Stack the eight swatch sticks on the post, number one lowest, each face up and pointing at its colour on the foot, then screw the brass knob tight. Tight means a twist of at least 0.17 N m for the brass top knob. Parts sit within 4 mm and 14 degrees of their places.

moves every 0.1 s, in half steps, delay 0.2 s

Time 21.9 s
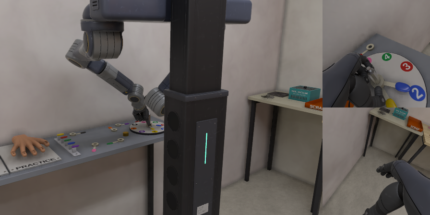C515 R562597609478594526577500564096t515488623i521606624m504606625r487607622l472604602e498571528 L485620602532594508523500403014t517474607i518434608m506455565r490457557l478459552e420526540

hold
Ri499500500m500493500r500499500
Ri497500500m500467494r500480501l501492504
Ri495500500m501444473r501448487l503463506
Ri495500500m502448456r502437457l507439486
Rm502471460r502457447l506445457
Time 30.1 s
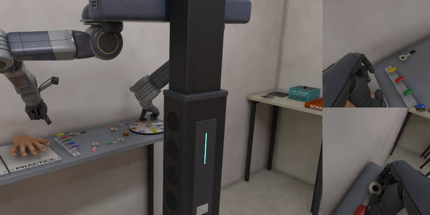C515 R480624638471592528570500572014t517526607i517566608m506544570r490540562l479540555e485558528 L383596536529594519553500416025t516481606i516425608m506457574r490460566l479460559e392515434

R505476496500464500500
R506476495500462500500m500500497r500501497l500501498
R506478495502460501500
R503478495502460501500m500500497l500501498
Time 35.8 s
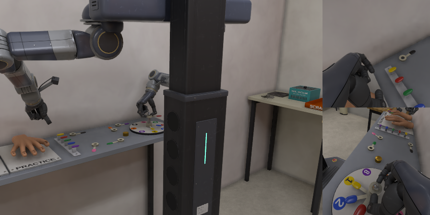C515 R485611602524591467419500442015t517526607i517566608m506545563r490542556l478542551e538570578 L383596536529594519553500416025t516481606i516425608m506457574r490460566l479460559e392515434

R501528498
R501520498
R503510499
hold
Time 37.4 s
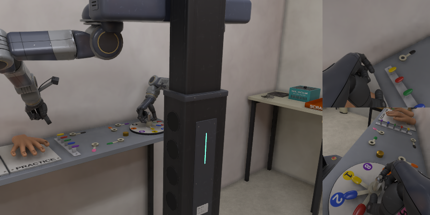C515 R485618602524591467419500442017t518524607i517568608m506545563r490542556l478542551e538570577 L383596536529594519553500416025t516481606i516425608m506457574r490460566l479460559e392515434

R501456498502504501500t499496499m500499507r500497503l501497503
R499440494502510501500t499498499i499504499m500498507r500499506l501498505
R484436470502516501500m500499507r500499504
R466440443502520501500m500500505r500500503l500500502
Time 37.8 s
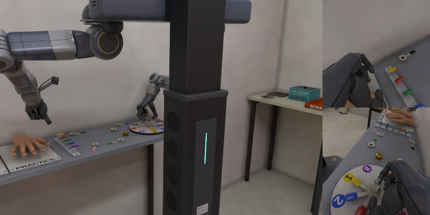C515 R485611602523592467417500444026t517519607i516575608m506544567r490540558l478540553e539571576 L383596536529594519553500416025t516481606i516425608m506457574r490460566l479460559e392515434

R453460424502522501500r500500502l500500503
R447480415503524502500r500500502
R445494411503524502500r500500502l500500503
R445504411503526502500m500500501r500500502
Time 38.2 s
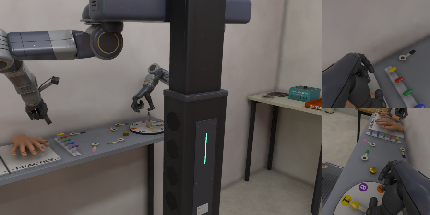C515 R476600590517593466410501457026t516519606i516575607m506543573r490540563l478539557e539578566 L383596536529594519553500415025t516481606i516425608m506457574r490460566l479460559e392515434

R446516412502526504500r500500502
R449528416502524504500r500500502l501500501
R454546422503524502500
R461562434504524501500
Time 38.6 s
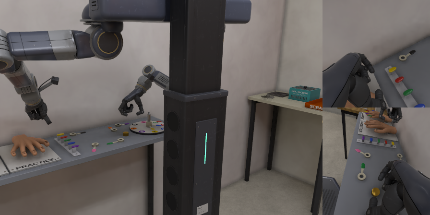C515 R462603568508594466403500477026t516519606i516575607m506543574r490540565l478539559e540584551 L383596536529594519553500415025t516481606i516425608m506457574r490460566l479460559e392515434

R474568453504524501500
R488564472503522502500
R496550488502518501500
R501534496502512501500
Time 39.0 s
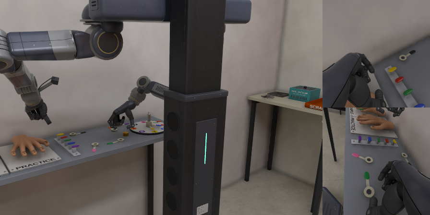C515 R455616558503595467400500493026t516519606i516575607m506543574r490540566l479539560e544586538 L383596536529594519553500416025t516481606i516425608m506457574r490460566l479460559e392515434

R501516498502506501500
hold
hold
hold
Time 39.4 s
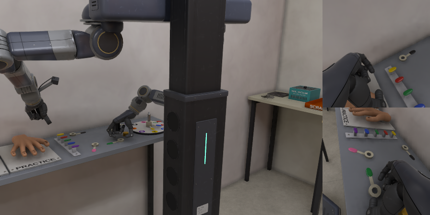C515 R455622557500595468400500501026t516519606i516575607m506543574r490540566l479539560e545586535 L383596536529594519553500415025t516481606i516425608m506457574r490460566l479460559e392515434

R503508499t501505500i501495500
R503516499
R503516499
R502512501i500495500
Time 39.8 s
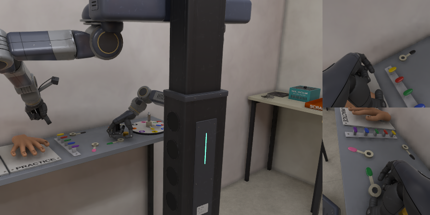C515 R455624557500595468400500500021t517522606i517572607m506543574r490540566l479539560e545586535 L383596536529594519553500416025t516481606i516425608m506457574r490460566l479460559e392515434

Ri500495500
Rt500502500
R503500499t500503500i501495500
Rt499500500i500499500
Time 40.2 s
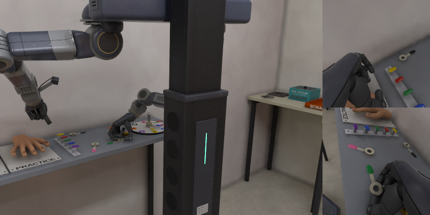C515 R455625557500595468400500500016t517524607i517567608m506543574r490540566l479539560e545586535 L383596536529594519553500416025t516481606i516425608m506457574r490460566l479460559e392515434

Rt500503499i501496499m500500498r500500498l500500498
R503498499t500506498i501494497m500500497r500500497
R503492499t500507498i501493497m500500497l501500497
R503486499500502500500t501508497i501491496m500500497r500500497
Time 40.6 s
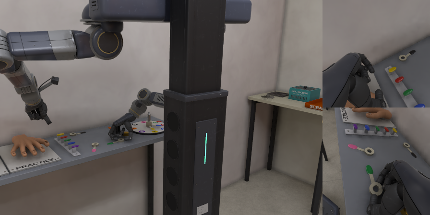C515 R455625557500595468400500500014t517525606i518566608m506543572r490540564l479539558e545586535 L383596536529594519553500416025t516481606i516425608m506457574r490460566l479460559e392515434

R503478502500508500500m500500497r500500497l501501497
R505472503500516500500t500505498i501493498m500500497
R507468507500524500500t500503499i501495499m500500497r500500497l500500498
R510466510500532500500i501495498m500500497l500500498
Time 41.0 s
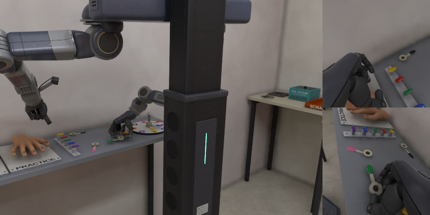C515 R455621558498595468400500507014t518526607i517566608m506543569r490540561l479540555e546586533 L383596536529594519553500416025t516481606i516425608m506457574r490460566l479460559e392515434

R514468512500536500500m500500497r500501498
R514470515500538500500m500501498l500501499
R513472516500538500500
R515474517500538500500
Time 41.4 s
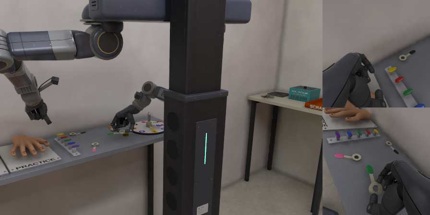C515 R457614560490595470405500532014t518526607i517566608m506544566r491540559l479540553e548586526 L383596536529594519553500415025t516481606i516425608m506457574r490460566l479460559e392515434

R517476517500538500500r499502499
R518478520500538500500
R519478522502536501500
R520480521502536501500
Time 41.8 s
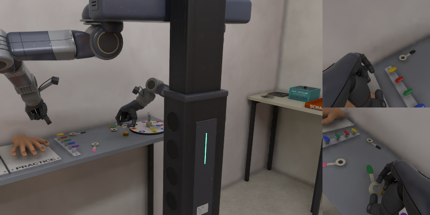C515 R460609565482595474419500558015t518526607i517566608m506544565r490542558l479541553e551585520 L383596536529594519553500415025t516481606i516425608m506457574r490460566l479460559e392515435

R520482521500538500500
R519482522500538500500e499496484
R520484524500538500500
R520484524500538500500
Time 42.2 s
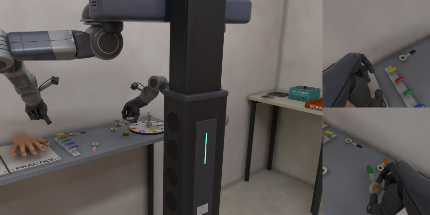C515 R464605571474595481441500581015t518526607i517566608m506544565r490542558l479541553e552584516 L383596536529594519553500415025t516481606i516425608m506457574r490460566l479460559e392515435

R520486524500538500500
R520486524500538500500
R520488524500538500500
R520488524500538500500
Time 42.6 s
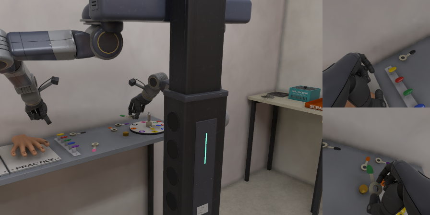C515 R467602575470595488463500593015t518526607i517566608m506544565r490542558l479541553e552584515 L383596536529594519553500416025t516481606i516425608m506457574r490460566l479460559e392515435

R520488524500538500500
R521490526500538500500
R521490526500538500500
R519490525498538499500
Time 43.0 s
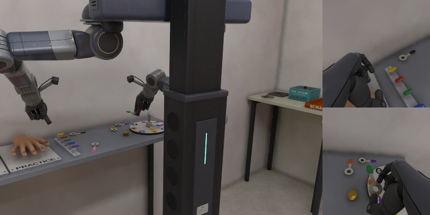C515 R471599581468595498492500600015t518526607i517566608m506544565r490542558l479541553e551585519 L383596536529594519553500416025t516481606i516425608m506457574r490460566l479460559e392515435

R520492524498538499500
R521494526500538500500
R521494526500538500500
R520494524501538498500
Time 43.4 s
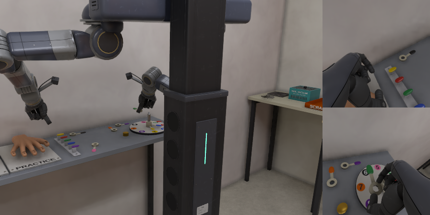C515 R476598588469595508524500597015t518526607i517566608m506544565r490542558l479541553e549586527 L383596536529594519553500416025t516481606i516425608m506457574r490460566l479460559e392515435

R519494525501538498500
R521498526500538500500
R521500526500538500500
R521500526500538500500
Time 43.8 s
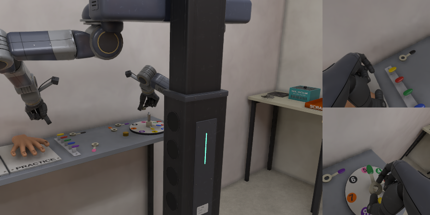C515 R479597593472595516548500588015t518526607i517566608m506544565r490542558l479541553e545586537 L383596536529594519553500416025t516481606i516425608m506457574r490460566l479460559e392515434

R519502525500536500500
R519506525500536500500
R516512523500536500500
R513518516498534499500
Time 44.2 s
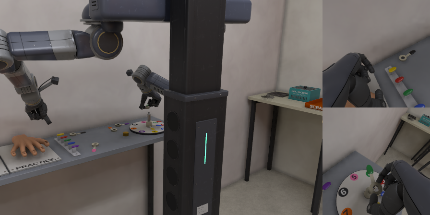C515 R484598600478595523571499571015t518526607i517566608m506544565r490542558l479541553e541585545 L383596536529594519553500416025t516481606i516425608m506457574r490460566l479460559e392515434

R509518511498528499500
R504514505499520502500e486498503
R503508499
R504502498500502500500
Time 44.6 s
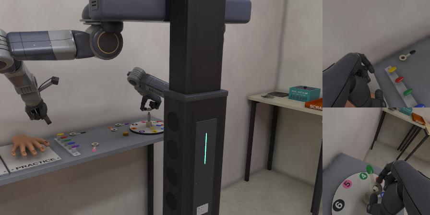C515 R485601603483595526584500554015t518526607i517566608m506544565r490542558l479541553e538584549 L383596536529594519553500416025t516481606i516425608m506457574r490460566l479460559e392515434

hold
hold
R500510500
R500520500
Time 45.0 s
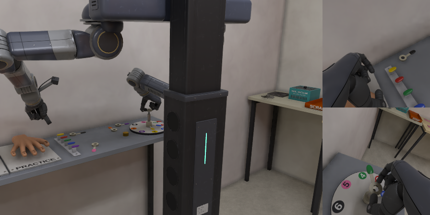C515 R485602602484595527585500553015t518526607i517566608m506544565r490542558l479541553e538584548 L383596536529594519553500416025t516481606i516425608m506457574r490460566l479460559e392515434

R503522499
R503522499
R503522499
R503522499
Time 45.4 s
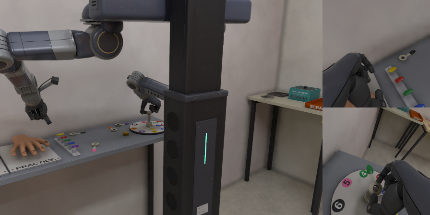C515 R485607602484595527585500553015t518526607i517566608m506544565r490542558l479541553e538584547 L383596536529594519553500416025t516481606i516425608m506457574r490460566l479460559e392515434

R503524499
R503528499
R503528499
R503524499
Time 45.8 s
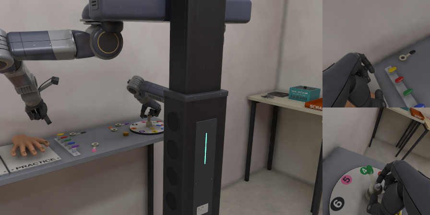C515 R485613602484595527585500553015t518526607i517566608m506544565r490542558l479541553e540585545 L383596536529594519553500416025t516481606i516425608m506457574r490460566l479460559e392515434

R503514499
hold
hold
Rt499502499i500496499
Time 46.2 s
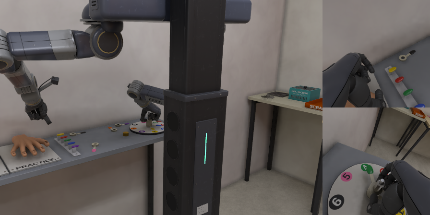C515 R485615602484595527585500553015t518526607i517566608m506544565r490542558l479541553e540585544 L383596536529594519553500416025t516481606i516425608m506457574r490460566l479460559e392515434

R502502501t500501500i500499500
Rt500499500i500501500
R503500499t500497500i500502500
R503494499t500496501i500503500
R503484499t500495501i500504500
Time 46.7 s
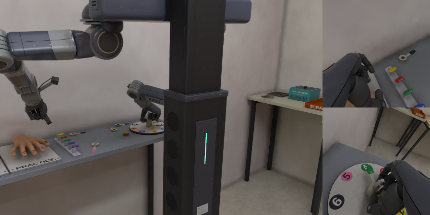C515 R485616602483595527585500553016t517525607i517567608m506544565r490542558l479541553e540585544 L383596536529594519553500416025t516481606i516425608m506457574r490460566l479460559e392515434

R502472501502492501500t499495499i499507499m500499504r500498503l500500502
R501464498502484501500t499497499m500500506r500499505l500500503
R501460496500474500500m500499507r500500504l500499503
R496460492500466500500m500500505r500500504l500500503
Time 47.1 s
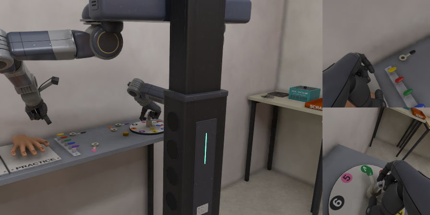C515 R485611603482595526582500557024t517519607i517573608m506544567r490541559l478541554e541585543 L383597536529594519553500415025t516481606i516425608m506457574r490460566l479460559e392515434

R490466486500462500500r500500502
R483474479500460500500m500500502r500500502l500500502
R477482474502462501500r500500502
R475488473501462503500
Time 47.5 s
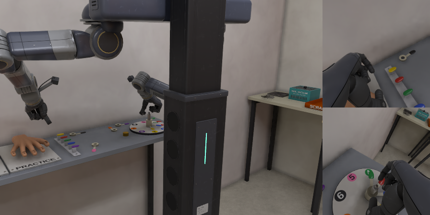C515 R482603599476595520562500578026t517519607i516575607m506543574r490541564l478541558e544586538 L383596536529594519553500415025t516481606i516425608m506457574r490460566l479460559e392515434

R476492471499460502500r500499501
R476494471500460500500r500499501l501499501
R474496470502462501500
R474496470501462503500
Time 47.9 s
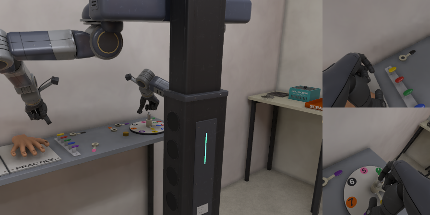C515 R477601594471595513540500592026t517519607i516575607m506543574r490541566l478540558e547586532 L383596536529594519553500416025t516481606i516425608m506457574r490460566l479460559e392515434

R474498470499462502500
R474500470500462500500
R474500470502460501500
R473500472501460503500
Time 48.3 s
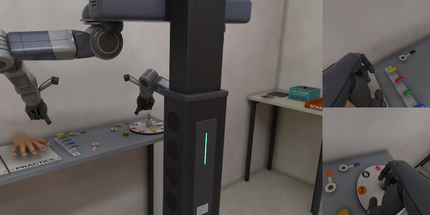C515 R470601586468595503508500600026t517519607i516575607m506543574r490540566l479539559e549586527 L383596536529594519553500416025t516481606i516425608m506457574r490460566l479460559e392515435

R473502472499462502500
R474502470499462502500
R474504470499462502500
R474504470500462500500
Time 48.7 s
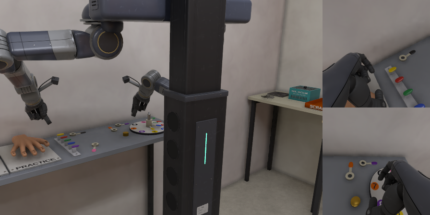C515 R464601580468595494482500598026t517519607i516575607m506543574r490540566l479539559e550586525 L383596536529594519553500416025t516481606i516425608m506457574r490460566l479460559e392515435

R474504470500460500500
R473504472501460503500
R473504472499462502500
R473504472500462500500
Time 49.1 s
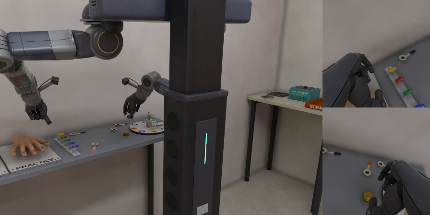C515 R458602574471594485454500589026t517519607i516575607m506543574r490540566l479539559e550586525 L383596536529594519553500416025t516481606i516425608m506457574r490460566l479460559e392515435

R472506471500462500500
R472508471499462502500
R473508472499460502500
R473506472499460502500
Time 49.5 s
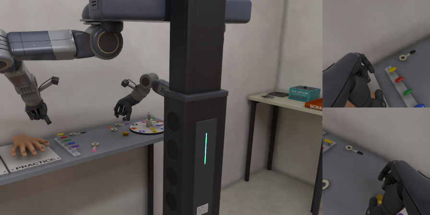C515 R451604566477594476428500569026t517519607i516575607m506543574r490540566l479539559e547586530 L383596536529594519553500416025t516481606i516425608m506457574r490460566l479460559e392515435

R474508470499462502500
R474510470499462502500
R474510470500462500500
R473510472500462500500
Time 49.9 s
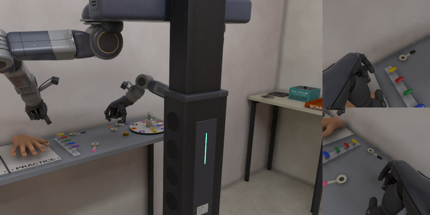C515 R445606560485594470411500545026t517519607i516575607m506543574r490540566l479539559e544586537 L383596536529594519553500416025t516481606i516425608m506457574r490460566l479460559e392515435

R473512472499462502500e476492552
R473512472499462502500
R475514473500462500500
R474514470500460500500
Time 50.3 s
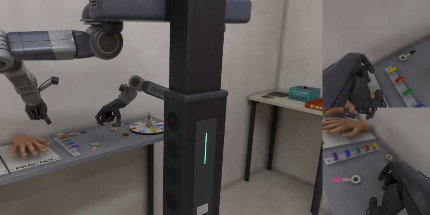C515 R439608554493594467402500521026t517519607i516575607m506543574r490540566l479539559e539584548 L383597536529594519553500415025t516481606i516425608m506457574r490460566l479460559e392515434

R474518470499460502500
R475520473499462502500
R478522475499462502500
R480524476499462502500
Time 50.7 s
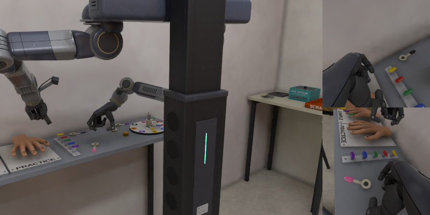C515 R434612548504594466400500490026t517519607i516575607m506543574r490540566l479539559e531581557 L383596536529594519553500416025t516481606i516425608m506457574r490460566l479460559e392515434

R482528480500464500500
R486530485500466500500
R494526491499470502500
R498518496499478502500
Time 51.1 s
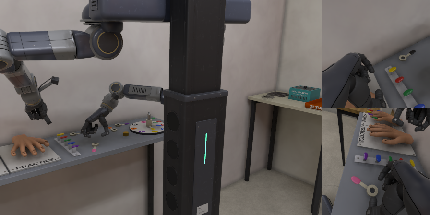C515 R429618543513594468407501463026t517519607i516575607m506543574r490540566l479539559e521575563 L383596536529594519553500416025t516481606i516425608m506457574r490460566l479460559e392515434

R501510498
hold
hold
hold
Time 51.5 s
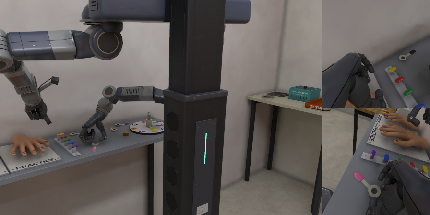C515 R428622543517594469413500451026t517519607i516575607m506543574r490540566l479539559e518574564 L383596536529594519553500415025t516481606i516425608m506457574r490460566l479460559e392515434

R503508499t500505500i500495501
R504516501
R504516501
R502510501i501494500
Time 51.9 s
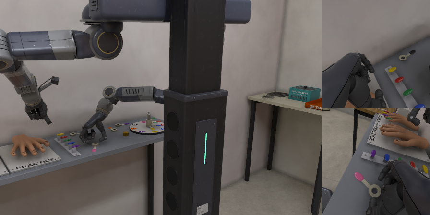C515 R429623543517594470413500451023t517521607i516573608m506543574r490540566l479539559e518574564 L383596536529594519553500415025t516481606i516425608m506457574r490460566l479460559e392515434

R501504498i501494500
Rt501502500i501494500
R503500499t501503500i501494500
Rt500502499i500498498m500500499r500500499
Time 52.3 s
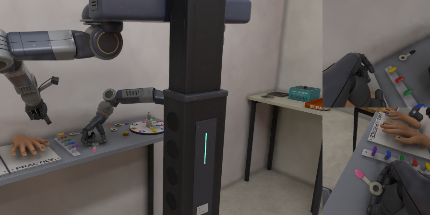C515 R429625543517594469413500451016t517524607i518566609m506543574r490540566l479539559e518574563 L383596536529594519553500416025t516481606i516425608m506457574r490460566l479460559e392515434

Rt500504498i501495497m500500497r500500497l500500498
Rt500505498l501500497
R503492499t499501499i500497499m500500497r500500497
R504482501m500500497r500500497l501501498
